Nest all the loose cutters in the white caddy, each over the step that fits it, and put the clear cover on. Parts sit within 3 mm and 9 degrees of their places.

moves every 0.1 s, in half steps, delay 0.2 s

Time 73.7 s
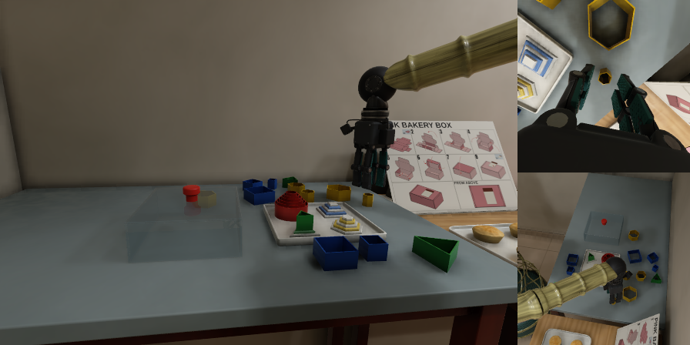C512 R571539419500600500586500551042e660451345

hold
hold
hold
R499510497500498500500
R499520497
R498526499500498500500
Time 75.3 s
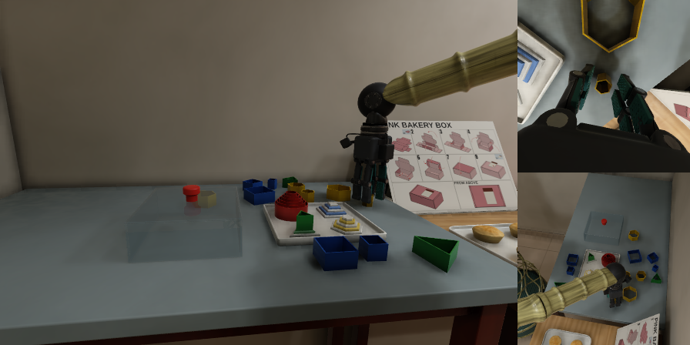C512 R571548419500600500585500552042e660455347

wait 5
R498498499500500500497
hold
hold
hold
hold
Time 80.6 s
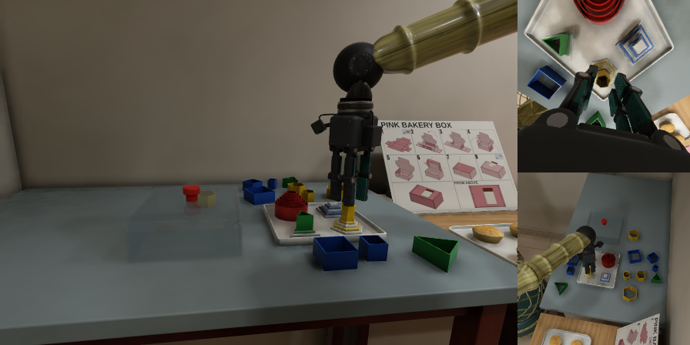C512 R544534380500600500579500561031e652440344

R479498575500492500500e467506525
R478502587500490500500e456508530
R475506595500488500500e451512532
R475510595502488501500e449516534
R475512595502488501500e447516533
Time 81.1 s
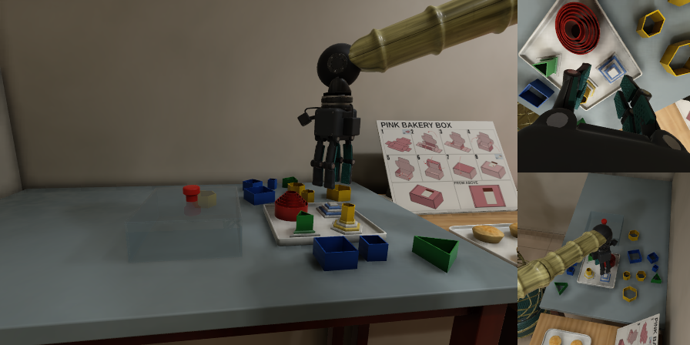C512 R540532398500600499574500567052e645441349

R478516585502488501500e451520532
R480520573502490501500e457522528
R486522554502492501500e467520523
R490522537502492501500e478518516
R495520522502494501500e488514511
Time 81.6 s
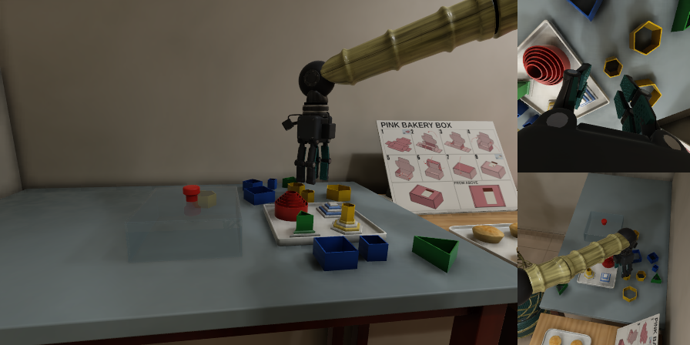C512 R534536421500600499567501574052e631446357

R497518509
R497508503
hold
hold
R501500498
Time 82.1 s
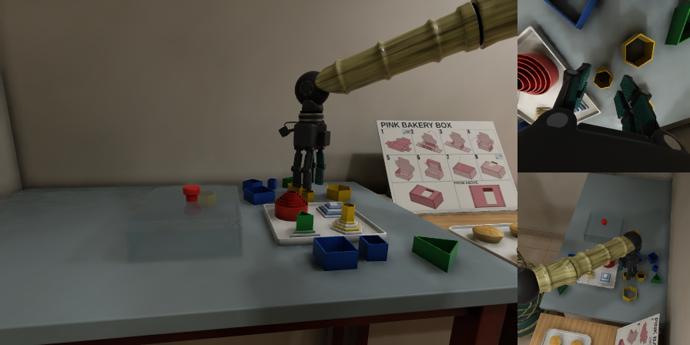C512 R533541425500600500564500577052e628449360

hold
hold
R498508499
R498518499
R500526500
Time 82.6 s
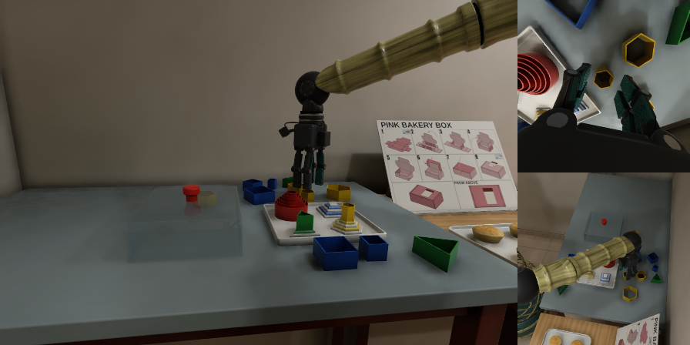C512 R533541425500600500564500577052e628449360

R500526500
R501520498
R499512497
hold
hold
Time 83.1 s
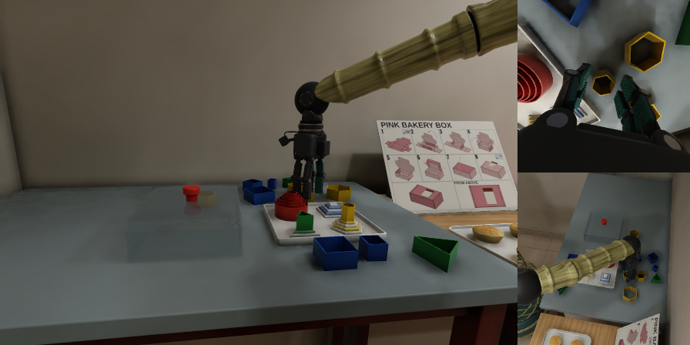C512 R533547425500600500564500577052e627451361

R500500500500500500479
hold
hold
hold
hold
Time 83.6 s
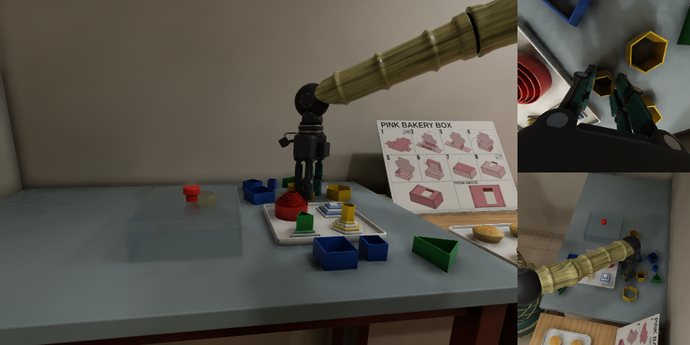C512 R533548425500600500564500577034e627451361

hold
R499486497e505498497
R500474494e508492494
R504462480503504499500e517482487
R508458463501508498500
R514458439500508500500
R517462423500510500500e549474468
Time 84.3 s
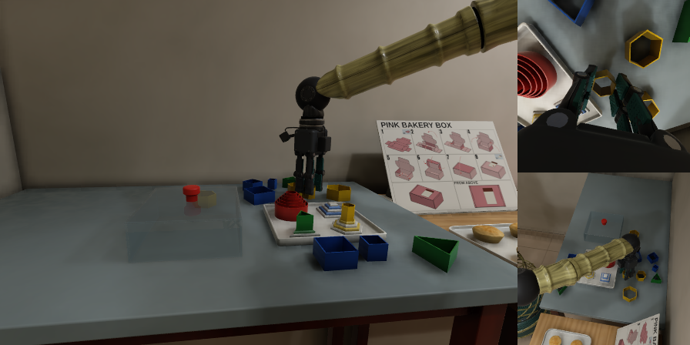C512 R533543423500600500565500576034e629450360

R521466410500510500500
R523470404498512499500
R523472404498512499500e552480462
R522476406498512499500e552486464
R521484418498510499500e542488469
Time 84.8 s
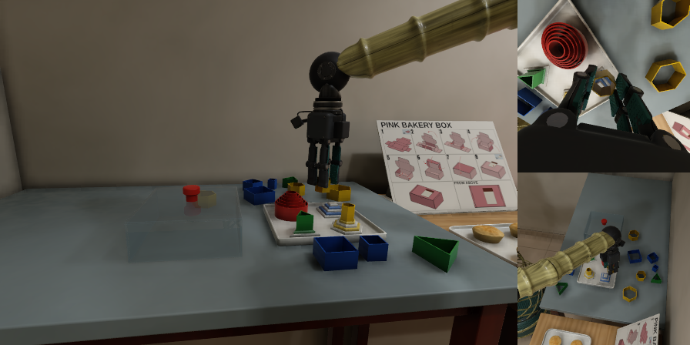C512 R538533403500600501572499569034e641442351

R517488430498510499500e534490473
R512494445498508499500e525496481
R509500459498506499500
R506506475498504499500
R502508488
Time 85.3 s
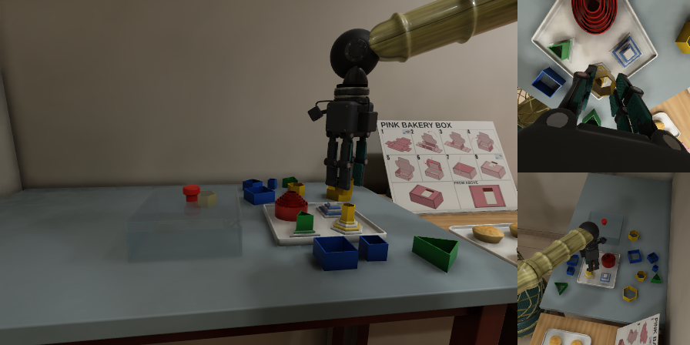C512 R544529382500600501578499562034e652439343

hold
hold
hold
R499508497
R499520497
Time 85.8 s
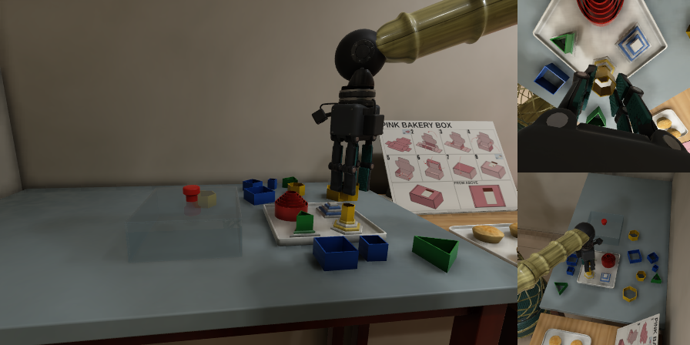C512 R545530379500600500579500561034e653439342

R500530500500502500500
R500534500
R500534500e496514511
R500530500e498514512
R498524499e499510508
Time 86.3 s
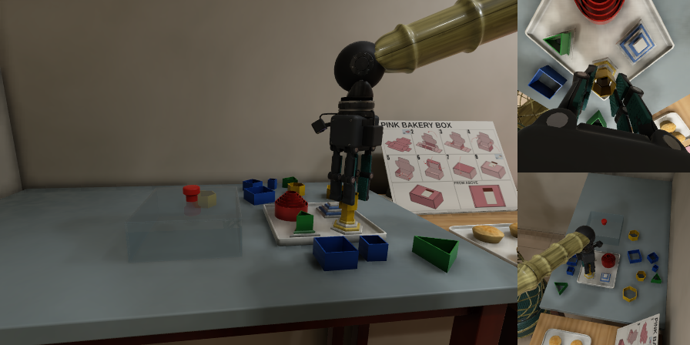C512 R545536378500600500580500560034e652440344

R499518497
R499510497
R500504500
hold
hold
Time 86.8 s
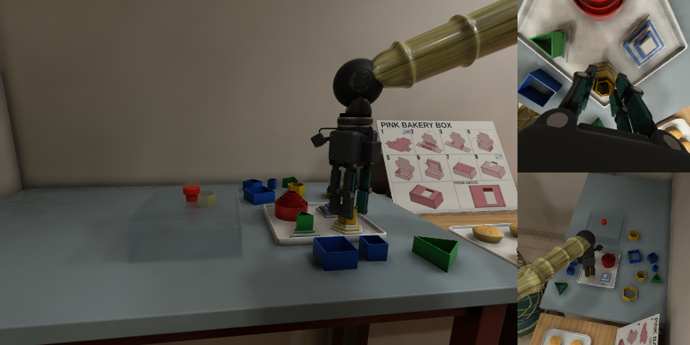C512 R545542378500600500580500560034e652442346

hold
R498500499500500500507
hold
hold
hold
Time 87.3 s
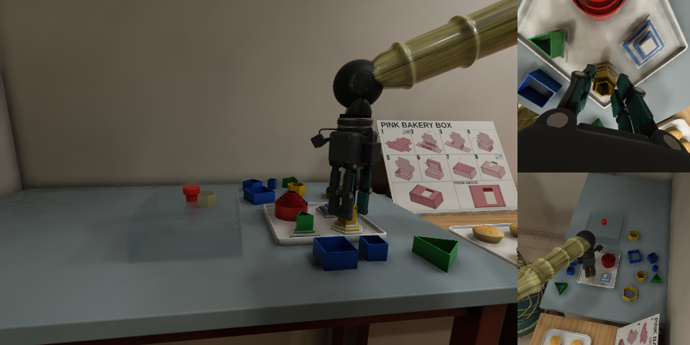C512 R545543378500600500580500560041e651442346

R501492498
R500478500
R499462502
R497448503500502500500
R494446517500506500500e499486491
R490454537500508500500e487490500
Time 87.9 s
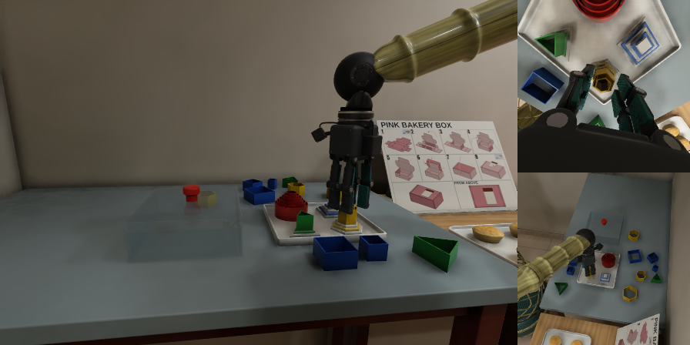C512 R545538379500600500580500560041e652441344

R484470560498512499521e470492513
R477484583500514500500e455494523
R472500598500516500500e443500532
R470510604501516498500e438508536
R471514608503518499500e434512539
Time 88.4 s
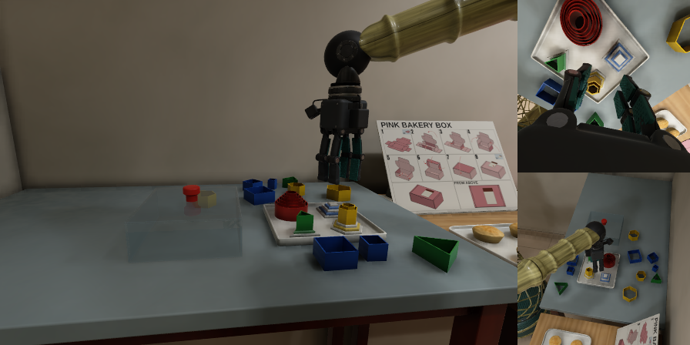C512 R541528391500600500585500553060e647438346

R471518608502520501500e433514537
R471518606502520501500e431518536
R472520604502518501500e431524536
R474522599504516501500e434526535
R476526585504514499500e439528531
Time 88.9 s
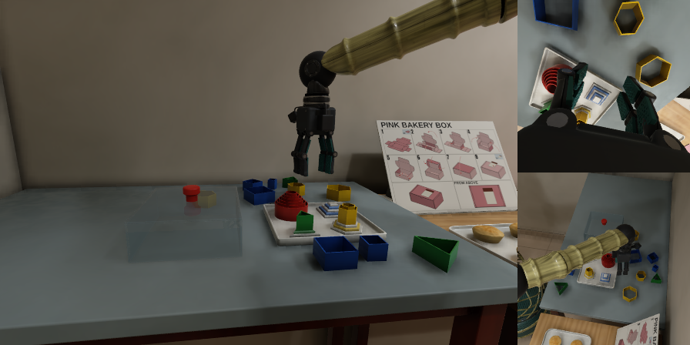C512 R534531420500600499593500537062e628441356

R483526566503514499500e449528525
R487528546502512501500
R493526527502508501500
R498520512502506501500
R499512504
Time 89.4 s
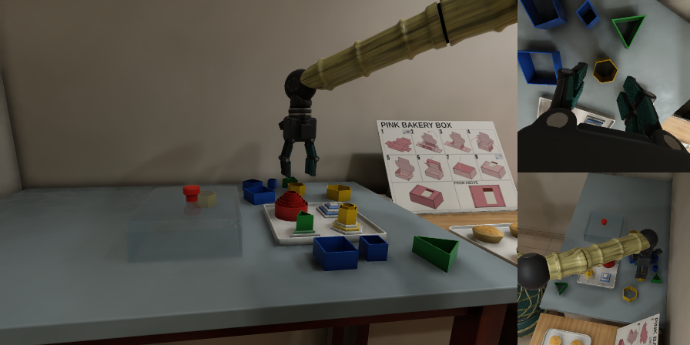C512 R528538441500600499597500525062e613449364

hold
hold
hold
R499508497
R499518497
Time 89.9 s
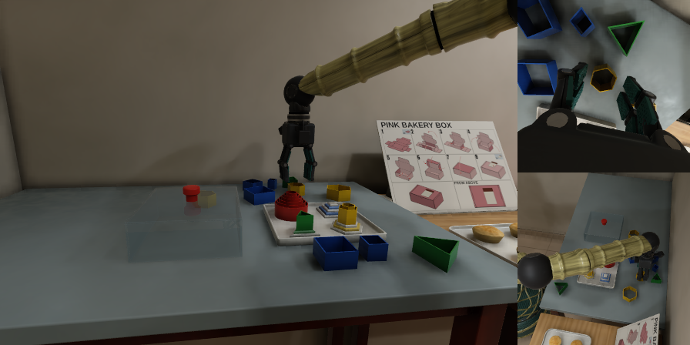C512 R528541443500600500598500522062e612450365

R498524499
R498524499
R501520498
R501514498
hold
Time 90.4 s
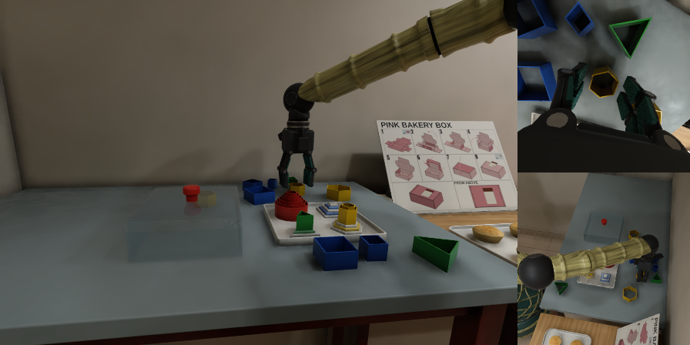C512 R527546443500600500598500522062e611452365

hold
R498498499501500498479
hold
hold
hold
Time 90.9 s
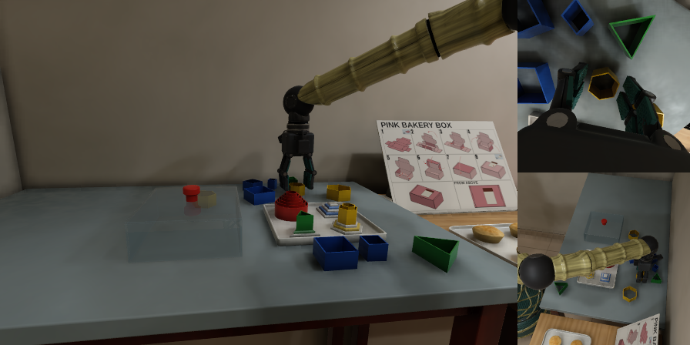C512 R527548443501600500598499522056e611452366

hold
hold
R501488496500498500500e511500497
R503474492500496500500
R506462475500492500500
R509458454500490500500
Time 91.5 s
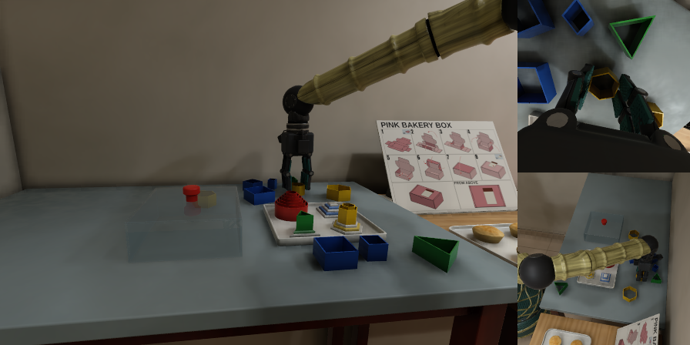C512 R527547443501600500597499523044e611452366

R516458432500488500500e554466471
R522464413499486502500e568468467
R526470401499484502500e573470463
R526476395498482499500e569474462
R527478393498480499500e567480463
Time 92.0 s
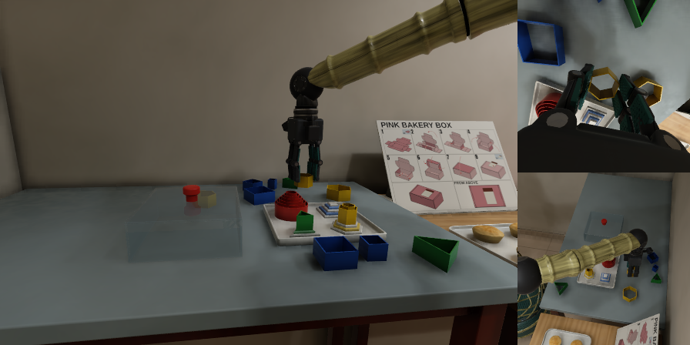C512 R531537428500600500595500532044e623444359

R526478395498480499500e567484463
R528480396498482499500e562486464
R527482397498484499500e558490464
R522484406498484499500e552494469
R520490420498484499500e542500474
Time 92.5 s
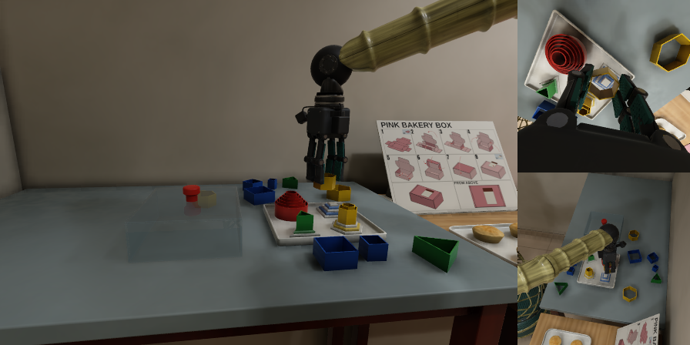C512 R539531400500600501588500548044e642438349

R516498438496486499500e532502481
R511502455498490499500e523504489
R507506473498494499500
R503508484
hold
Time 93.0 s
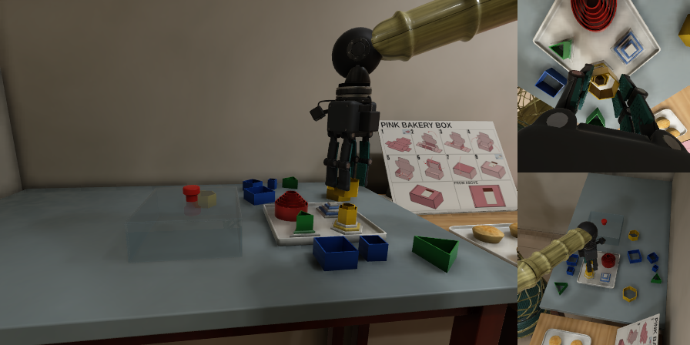C512 R544529381500600501580500559044e653438342

hold
hold
R500510500
R500522500
R500532500
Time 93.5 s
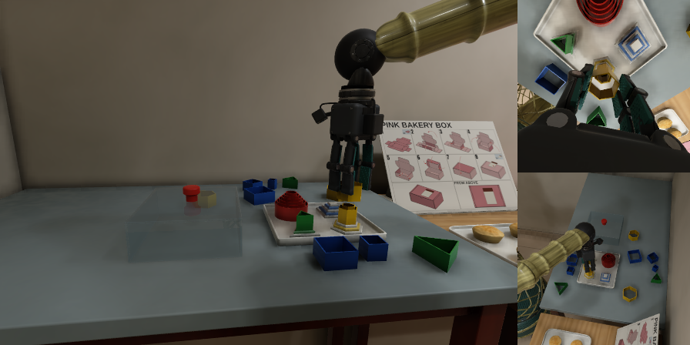C512 R545530379500600500580500560044e653438342

R501538498
R499538497e496516511
R498532499e496516511
R500526500
R500520500
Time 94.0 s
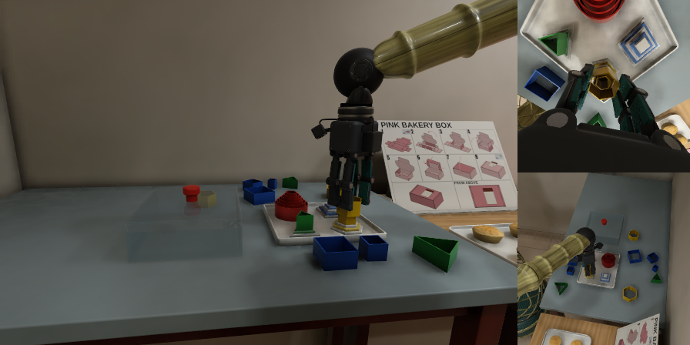C512 R545539379500600500580500560044e652441344

R498512499
R498506499
hold
hold
R500500500500498500507
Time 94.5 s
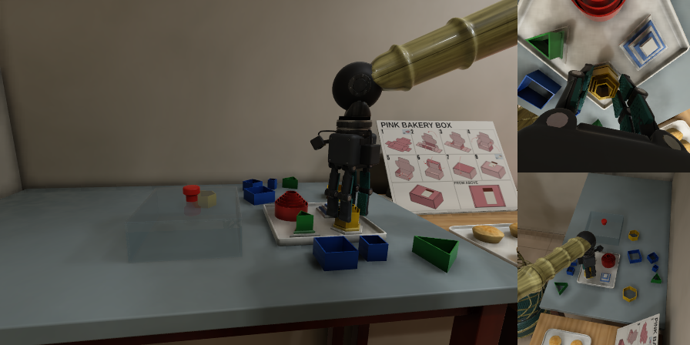C512 R544544379500600500580500560044e651442346

hold
R500500500500500500500
hold
R498496499
R498484499
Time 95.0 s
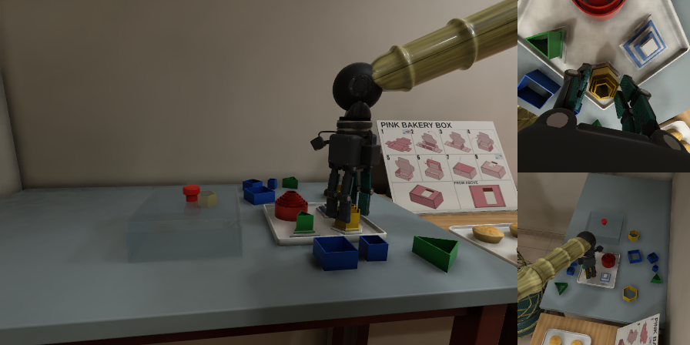C512 R545544379500600500579500561051e651442346

R498472499
R496458501e505490491
R488450504500502500521e498486493
R468456515500504500500e472478503
R445466526e444476515
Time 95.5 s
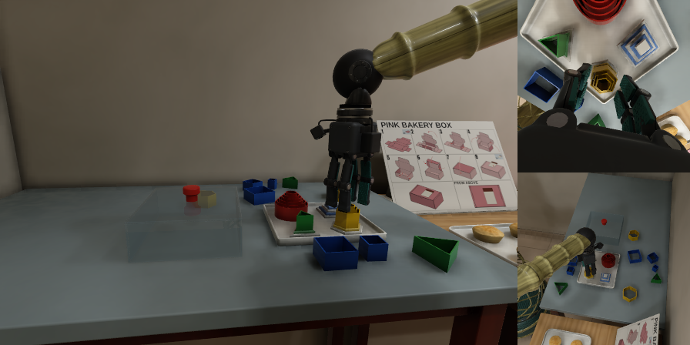C512 R544537379500600500580500561051e652441345

R420478537501504498500e419478528
R408488543500504500500e405482534
R400494549500504500500e396486535
R398498548502506501500e394494535
R398500548502506501500e397500531
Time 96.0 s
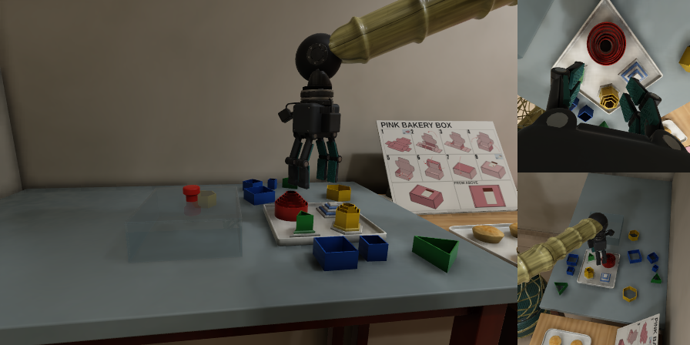C512 R525530388501600500582500558072e635435349

R400500549502506501500e396506529
R398500548501506503500e397510525
R397500550501506503500e396514523
R399498551502506501500e396520521
R400500549502506501500e395526518
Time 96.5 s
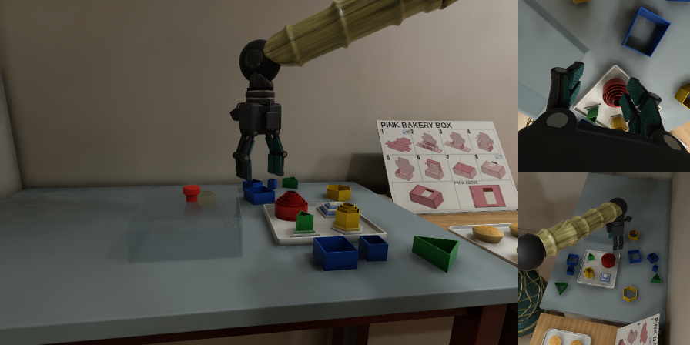C512 R498529401501600499585500553072e606435358

R400508547502506501500e396530514
R405516547e399536511
R422526540502504501500e415540510
R442536529501504503500
R467540518501504503500
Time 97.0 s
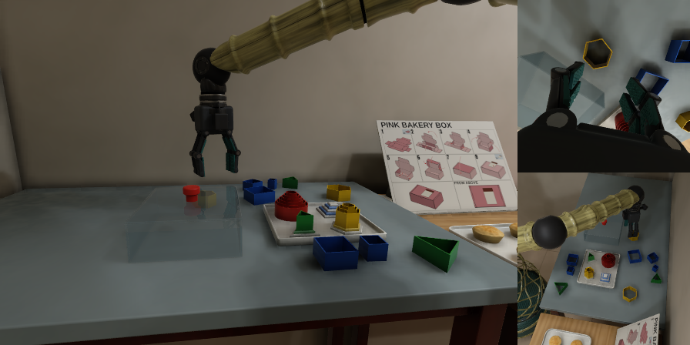C512 R471531414501600499587499549072e577443362

R484540510
R497530503
R502520501
R502508501
hold
